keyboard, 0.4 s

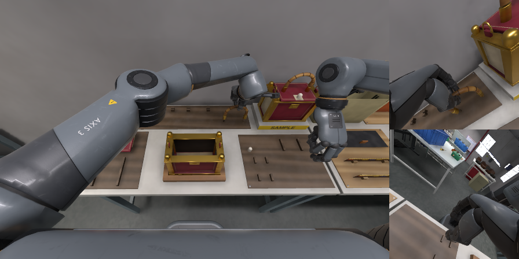R 371 436 234, 0 100 0, 0 0 -100, 32, tips 16 23 124, 26 71 124, 6 71 125, -13 40 66. L 198 524 498, 0 100 0, 1 0 -100, 8, tips 17 -34 123, 25 -58 124, 6 -58 124, -14 -43 57. Base. Head 0 55. Camera 1405, 0 82 57, 100 0 0

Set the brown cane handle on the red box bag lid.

R> x1 L> a60 r37 s15 q20 x8 thumb 0 1 0
